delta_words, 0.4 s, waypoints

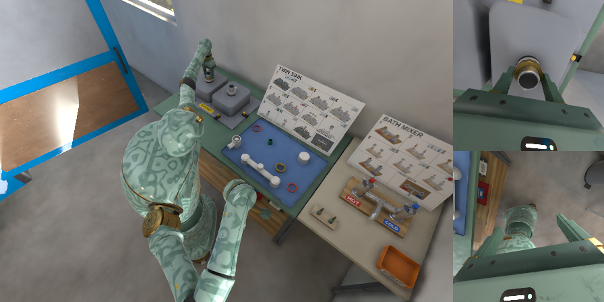R 21 776 235, 0 100 0, -10 0 -100, 110. L -146 923 1254, 0 100 -1, -72 1 69, 56. Base. Camera 1067, -2 83 56, 100 3 0

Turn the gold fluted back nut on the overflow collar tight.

R right 0 tipaway 0 L up 2 away 1 tipaway 1 cw 8 open 15 B500500500
